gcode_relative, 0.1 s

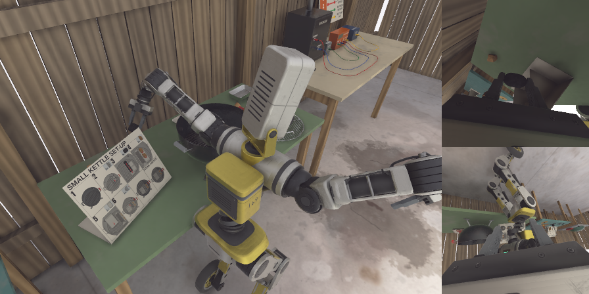R 272 -390 1057, -47 54 -69, -75 -66 0, 59. L -37 711 943, -55 -4 -83, 43 -87 -24, 44. Base. Camera -544 -425 1773, 54 55 -64, 71 -70 0

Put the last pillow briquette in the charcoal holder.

T2 G91 G1 X5.1 Y-1.6 Z3.5 A-1.4 B-0.6 C-3.1 S34.3
